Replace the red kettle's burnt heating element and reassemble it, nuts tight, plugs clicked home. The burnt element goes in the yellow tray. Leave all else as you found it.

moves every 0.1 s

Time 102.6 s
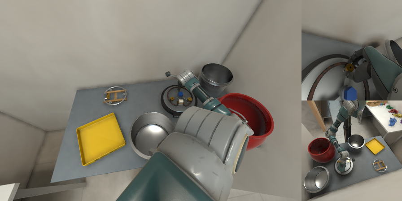C557 R556658381500600500538500593022t514529625i524566625m506565625r490540566l478539559e585610284 E452556

R501500499499484499500t503518494i498492497m500493496r500500497
R501499500499469500500t503521493i499490497m500491496r500500497l501500497
R500499500499455500500t501519493m500493497r500500497
R500499500500451500500t501520493i499489497m500492497r500500497l501500497
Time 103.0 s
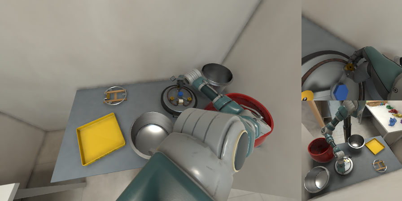C557 R556659381501600499491501600019t516531624i524565625m506564624r490540562l479539556e592602283 E452556

R500499500501455501500r500500497
R500499499500461501500r500500497l500500498
R500499500500463500500r500501497l500500498
R500499500500463500500
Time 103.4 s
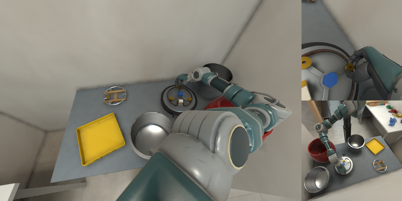C557 R556659381501600499440501580019t516531624i524565625m506564624r490540558l479539553e599587289 E452556

R500499500500463501500r500501498l500501498
R499498500500462501500
R499499499500456500500
R499499499500448500500m499492498r499501499l500501499
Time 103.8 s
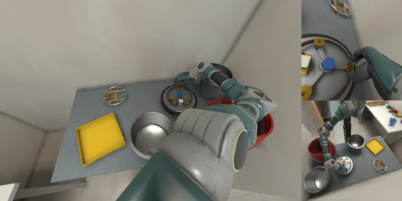C557 R556659381501600500406501534019t516531624i524565625m506564624r490541557l479540552e594589297 E452556

R499498499500447500500
R499498499500452500500
R500498499500457500500m500493497r500502499l500501500
R500498499500459500500
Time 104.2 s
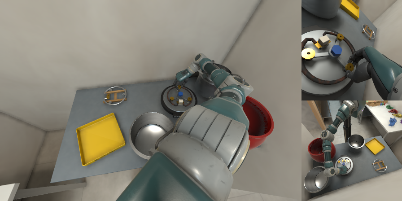C557 R555659381500600500405500469019t516531624i525566625m506563625r490543556l478542551e582587314 E452556

R500498499500460499500
R500498498500460499500
R500498498499457499500
R500498498499452499500t500518494m500492497
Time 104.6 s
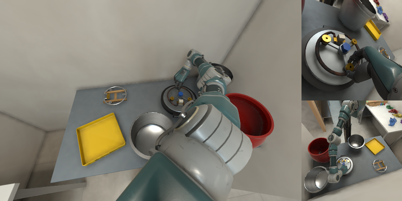C557 R555659382499600500438499421019t516532624i525566625m506564625r490543556l478542551e567587326 E452556

R499497498500456499500
R500497498500473499500
hold
hold
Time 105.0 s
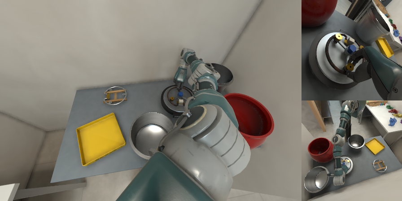C557 R555659382499600499467499406019t515532624i525566625m506565625r490543556l478542551e558586330 E452556

hold
R500498497501501499500t501511497i498492498m500494498
R500498497501503499500t500502500i500499500m500499500
R500498497501510499500t500499500i500501500m500501500
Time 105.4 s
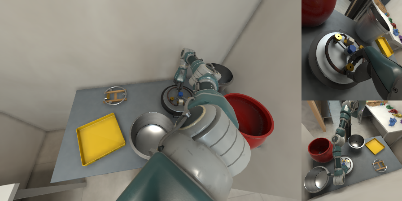C557 R555659382500600499465499406021t514530624i525567626m506565626r490543556l478542551e559586330 E452556

R500498498501519499500t500499500i500502500m500502500
R501498497501530499500t500499500i500502500m500502500
R501499497500538500500t500498500i500502500m500502500e527499485
R501499497500541500500t501494500i500504500m500504500r500498502l500499502
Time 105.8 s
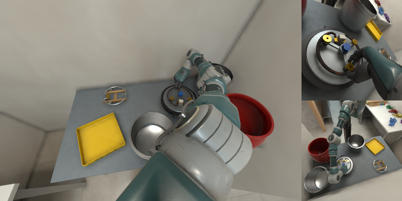C557 R556659382501600500433500425025t514529624i525569626m506569626r490543556l478542551e567587326 E452556

R500499497501540500500i499502500m500504499r500499504
R499498497501538500500t500495500r500498507l501498505
R499499497501538501500t500498500m500501500l501499503
R499499497500539501500m500499500r500500504e532495472
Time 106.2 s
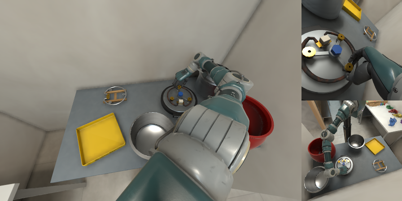C557 R555659382500600500402500478034t515523624i524571626m506572625r490541563l478540556e581585316 E452556

R499500496500540500500t500499500r500500502l501499503
R499500497500540500500r500500502
R500500497501543500500
R501500498501547500500r500499501l500500502e523495467
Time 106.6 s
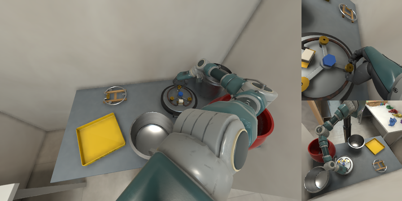C557 R556658381501600499407501536034t515522624i524571626m506571625r490541565l479539558e593583302 E452556

R500499498501547500500r500499501
R499500498501541500500
R499500498500535500500e509494488
R499500499500532500500e504510484
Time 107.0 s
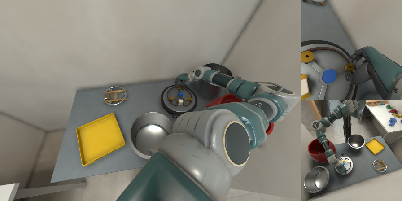C557 R556658381501600499440501580034t515522624i524571626m506571625r490540566l479539560e600578294 E452556

R498499499500533501500e497533478
R498499499501536500500e490544477
R499500499501538500500
R500500499500541499500t500503500i500495499m500497500
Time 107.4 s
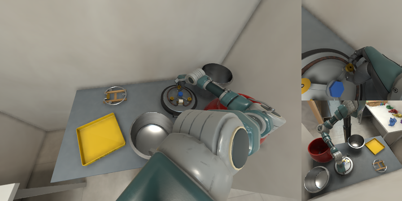C557 R555658381500600500479500598034t515522624i524571626m506571625r490540566l479539560e597593285 E452556

R500500499500549499500t500504500i500494499m500496500
R499499500501550499500t500504500i500495500m500496500
R499499500501531499500t500504500i500501500m500496500
R500499500500508499500t500503500m500496500
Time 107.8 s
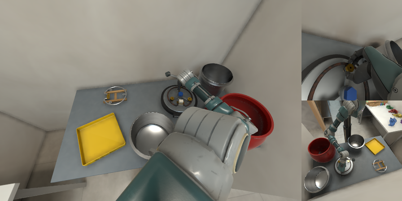C557 R555658381500600500538499592025t515527624i524567625m506566625r490540566l479539560e587608285 E452556

R501500499499490499500t500503500m500501500
R501500499499477500500t500501500i500499500m500499500
R501500499499462500500t501507498i499495499m500497498r500500498l500500498
R501500499500452500500t501511497i499493499m500494498r500500497l501500497e530454505
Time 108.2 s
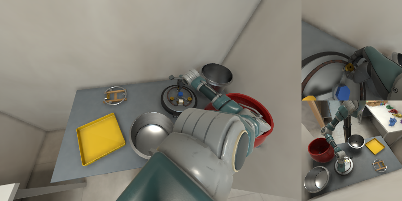C557 R556659381501600499500501600022t516529624i523567625m506565625r490540565l479539559e592601284 E452556

R500499499501453501500t501514496i499493499m500493498r500500497
R499499499500460501500t500515496i499492498m500493498r500500497l501501497
R499499500500465501500t500516495i499491497m500492497r500500497
R499499500500466500500t500517494i499490497m500491496r500500497l500500498e499487516
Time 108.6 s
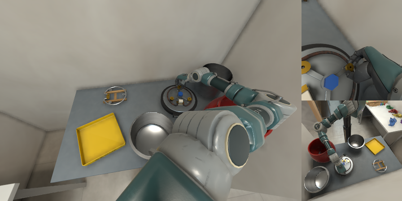C557 R556659381500600499447501585020t516530624i524566625m506564624r490540561l479540555e600584290 E452556

R500499500500465500500t500511497i499494499m500494498r500500497l500500498e491509511
R499498500500464500500l500500498e485522510
R499498499500462501500t499514496i499492498m500494498r500501498l500501498
R498499499500454500500t499516495i499491497m500492497r500501498l500501498
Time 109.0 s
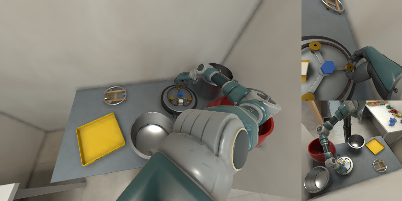C557 R556658381500600500412501548020t516531624i524566625m506564625r490540558l479540553e595588294 E452556

R498499499500447500500t499514495i499492497m500493497
R499498499500448500500t499510497i499495498m500495498r500501499l500501499
R499498499500454500500t500513496i499494499m500494498l500501499
R500498499500458500500t500516495i498493498r499501499
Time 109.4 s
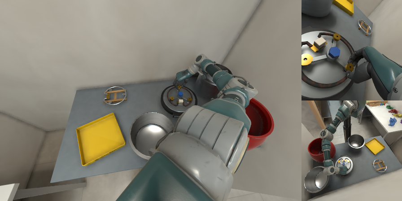C557 R555659381500600500401500487020t516530624i524565625m506564624r490541557l478541551e585588310 E452556

R500498499500459500500t500518494i498492498m500492497r499501499
R500498498500460499500t500517494i498491497r499502499
R500497498500460499500
R500498498500456499500t500516495
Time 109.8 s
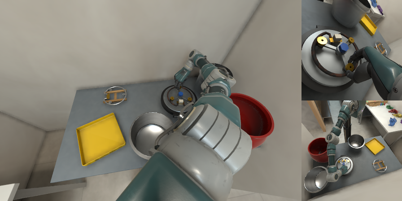C557 R555659382499600500428499431019t516531623i524566625m506565625r489543556l478542551e571587323 E452556

R499498498500450499500
R499497498500458499500
R500497498500477499500
hold
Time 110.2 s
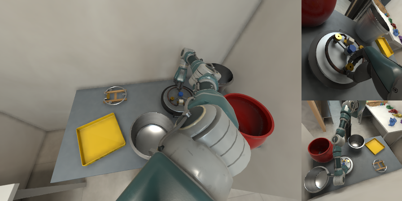C557 R555659382499600499467499406019t516532623i524566625m506565625r489543556l478542551e559586330 E452556

hold
R500498497501501499500t500511496i499492498m500493497
R500498497501503499500t500504499i500497499m500497499
R501497497501510499500t500499500i500501500m500501500
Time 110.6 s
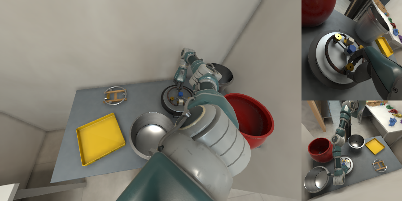C557 R555659382499600499464499407021t515531624i524567625m506566625r489543556l478542551e559586330 E452556

R501498498501519499500i500502500m500501500
R501498497501529499500t501498500i499502500m500501500
R500499497500536499500t501497500i499502500m500501499e525497487
R500499497500540500500t500496500i500503500m500503499
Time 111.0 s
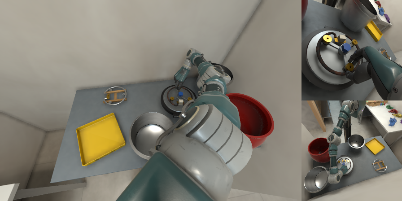C557 R556658382501600499429500430026t516528624i524570625m506569625r489543556l478542551e567586326 E452556

R500499497501540500500i500501500
R499499497501538500500t500498500m500502500
R499499497501537500500t500497500r500499502l500499501
R499501497500538501500t500497501r500498506l501498505
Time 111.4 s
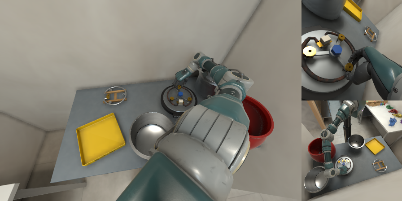C557 R555658382501600500403501476031t515525624i524571625m506571625r490542557l478541552e581584316 E452556

R500501497500540501500r500499504l500499504
R500500497501541500500i500501500r500499506l501498504
R500499497501543500500t500499500r500499505l501498503
R500499497501546500500l501499503
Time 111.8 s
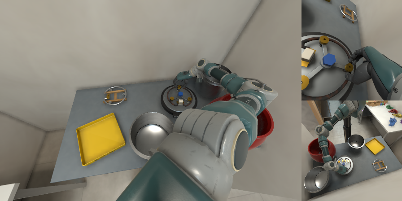C557 R556658381501600500406501535034t515523624i524571625m506571625r490540564l479538557e593583303 E452556

R500500498500547500500
R499500498500542500500r500500501
R498500498500537500500l500501501e509494486
R498499498501534500500e504511483
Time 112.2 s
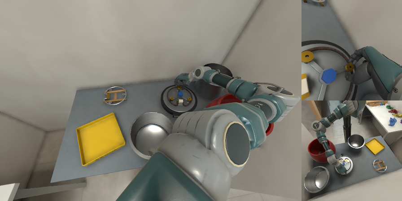C557 R556659381501600499440501580034t515522624i524572625m506571625r490540566l479539559e600579294 E452556

R498499499501534500500e498530478
R499500499500536500500e492538480
R499500500500537500500
R500500500501540500500t500504500i500497500m500497500
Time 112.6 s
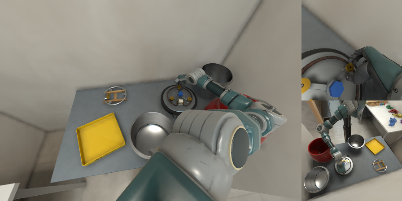C557 R555658381500600499486501599034t515522624i524571625m506571625r490540566l478539559e598592286 E452556

R500499499501549499500t500505500i500496500m500496500
R499499499500550499500i500496500
R499499500500532499500t500504500i500496500m500496500
R500500500500508499500t500504500i500496500m500496500
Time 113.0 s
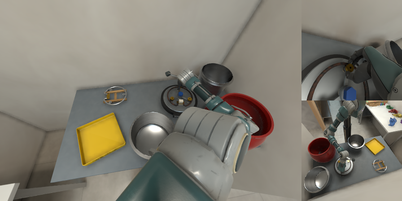C557 R555658381500600500538500592024t515528624i524566625m506566625r490540566l478539559e588607285 E452556

R501500499500490499500i500496500m500501500
R501500498500477500500t500505499i500499500m500499500
R501501499499462500500t500512496i499496498m500495498r500500498l501500498
R501500499499452500500t501519494i498492497m499491497r500500497e529453507
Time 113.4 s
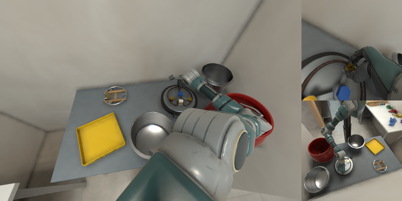C557 R555658381501600499500501600020t517530624i524565625m506566625r490540565l479539558e593601284 E452556

R501499500500453500500t500518494i498491497m499491497l501500497
R501499500501460501500t500518494i499490498m500490497r500500497
R501499500501465501500t499518494i499490497m500491497r500500497l501500498
R501499501500466500500l500500498
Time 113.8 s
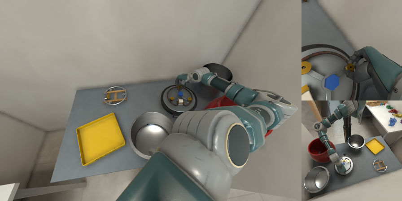C557 R556658381500600500447500585019t517531624i524564625m506565625r490540561l479539555e600584290 E452556

R501499501500465500500t498518494r500500497l500500498e491509510
R500499501500464500500
R500499500501463501500r500501497l500501498
R500499501500456500500
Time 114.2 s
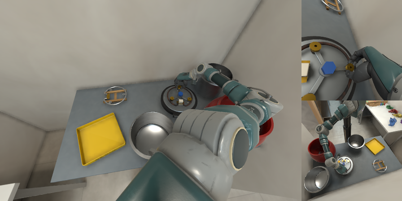C557 R556659381500600500413500549019t517531624i524564625m506565625r490541558l479540553e596587295 E452556

R500499501500448500500
R500498501500447500500t497518494r500501498l500501499
R500498501500453500500
R500498500500457500500
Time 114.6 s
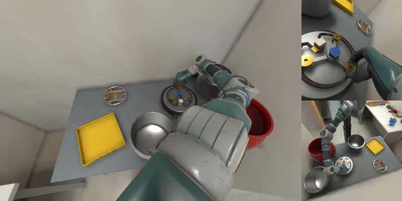C557 R555659381501600500402501482019t517531624i524564625m506565625r490542556l478541551e585587311 E452556

R500498500500459500500r500502499l500501499
R500498500500460500500
R500497500500460500500
R499498499500456500500
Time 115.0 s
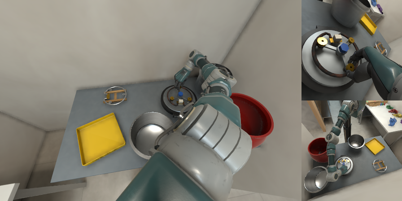C557 R556659382500600500427500432019t516532624i524565625m506566625r490543555l478542551e571587323 E452556

R499498499500451500500
R498497499500457500500
R498497499500475499500
hold
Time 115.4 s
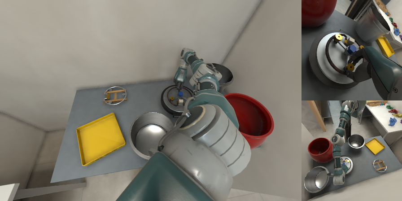C557 R555659382501600500467500406019t516532624i524565625m506566625r490543555l478542551e559586330 E452556

hold
R499498498500501500500t498514496i499492498m500491497
R500498498500503500500t499505499i500497500m500497499
R500498498500510500500t500499500i500501500m500501500
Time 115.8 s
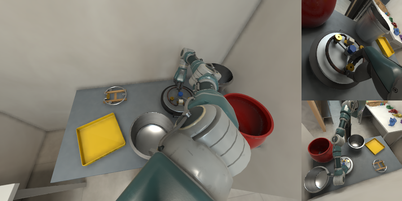C557 R555659382501600499464500407020t516531624i524565625m506567625r490543555l478542551e559586330 E452556

R500498498501519500500t500499500i500501500m500501500
R500498498501529501500t500498500i500502500m500501500
R500498497501536501500t500498500i499502500m500501500e529497486
R500498497501540500500t500494500i499504500m500503500r500499501l500500501
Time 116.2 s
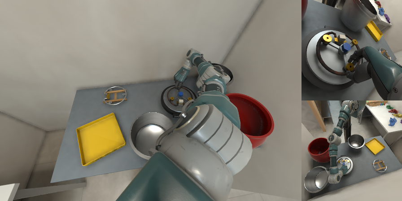C557 R555659382501600500429500430025t516529624i524569626m506569626r490543555l478542551e566586326 E452556

R501498497501540500500t500494500i499504499r500498504l501498504
R500498497501538501500i500503500l501497504
R499499497500537501500t500497500i501500500r500498506l500499503e530502473
R499500497500539500500i500499500r500499504l500500502e529507467
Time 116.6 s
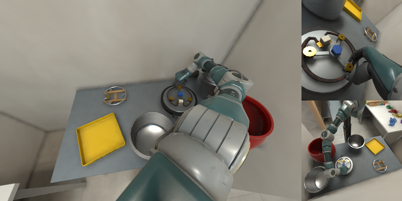C557 R555659381500600499403500476034t515523624i524572625m506572626r490541561l478540555e581584316 E452556

R500500497500543500500i500499500r500500504l500500502
R501499497501545500500r500500503
R501499497501547500500l500500502
R500499498501548500500r500500502
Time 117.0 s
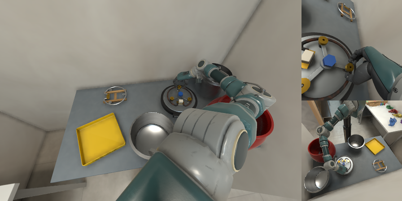C557 R556658381501600500408501540034t515523624i524571625m506572626r490540565l478540557e593586300 E452556

R500499499501547500500l500500502
R499500498500543500500e513496478
R498500498500540501500l501499502e504512479
R498500499500539501500e493534475
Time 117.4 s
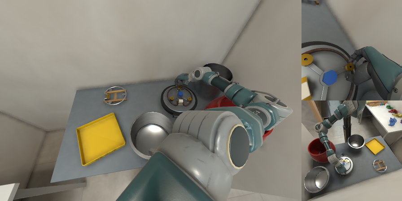C557 R556658381500600499446501584034t515522624i524571625m506572626r490541566l478539559e599586290 E452556

R499500500501540500500e486543477
R499500500501541499500
R499500499500545499500t500503500i500496500m500495499
R499499499500552499500t500504500
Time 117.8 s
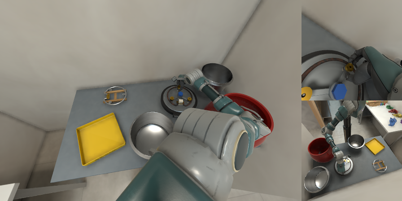C557 R556658381500600500494500600033t515523624i524570625m506571625r490541566l479539560e592603282 E452556

R499499499500549499500i500495500m500495500
R499499500501529499500t500503500i500495500m500496500
R500500500500506499500t499503500i500495500m500496500
R501501499499489499500t499503500m501500500
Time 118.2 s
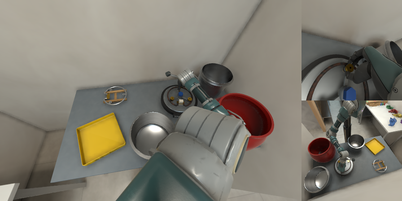C557 R556658381500600500535500594022t515527624i524564626m506565625r490541566l479539560e583612283 E452556

R501501498499476500500t500501500i500499500m500499500
R501501498500461500500t500509498i499496499m500496499r500500498l500500498
R501500499500451500500t501517495i498491497m499491497r500500497
R500499499500451500500t502519494i498488496m500491496l501500497
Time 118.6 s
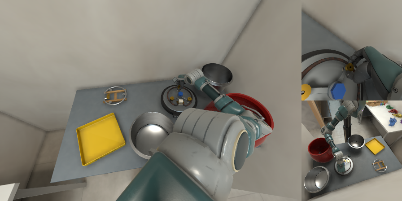C557 R556658381501600500480501598019t516530624i523565626m506563625r490541564l479539558e593601282 E452556

R500499499500456501500t501519494i498486496m500490496r500500497l501501497
R500499499500460501500r500500497
R500499499500460500500m500491497l500500498
R500499499500460500500r500500497l500500498
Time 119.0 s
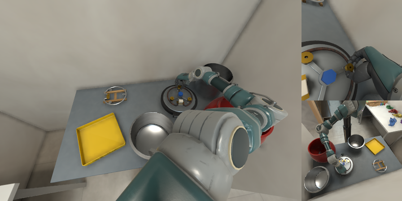C557 R556658381501600500431501572019t516530624i523564626m506562625r491540561l479539555e598589289 E452556

R500499499500459500500
R500499499500453500500r499501497l500501498
R500499499500446500500
R500499499499447500500
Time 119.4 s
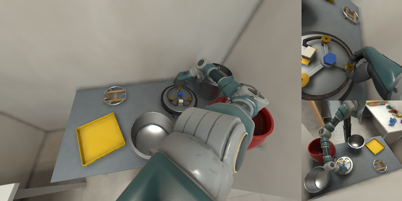C557 R556659381501600500401501513019t516529624i523564626m506562625r490541558l479540553e591590301 E452556

R500498499499452500500r500501498l500501498
R501498499500456500500
R502498498500458500500
R502498498500459499500
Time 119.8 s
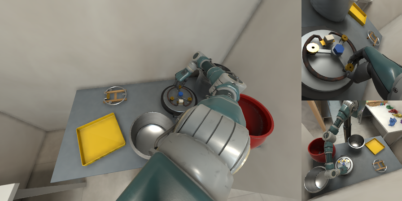C557 R555659382500600500412500453019t516530624i523564626m506562625r490542556l478541551e578587317 E452556

R501498498500458499500
R501498498500454499500
R501498498499450499500
R501498499499460499500
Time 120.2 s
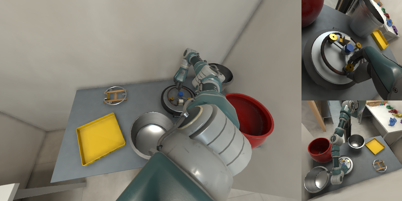C557 R555658382499600500458499409019t516530624i523564626m506563625r490542556l478541551e562587328 E452556

R501498499500479499500
hold
R502498498
hold
Rt501517494m499491496r500501500
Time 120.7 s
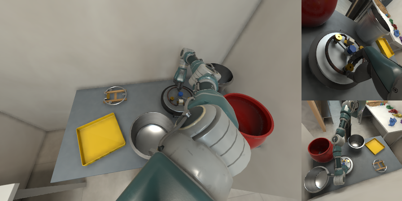C557 R555658382500600499468499405019t515530624i524565626m506563625r490542556l478541551e559587330 E452556

R501498499501501499500t500508498i499493498m500496498
R501498499501502499500t500499500i500501500m501500500r500499500
R501498499501508499500m501501500r500499500
R501499498501515500500t500498500i500501500m500501500
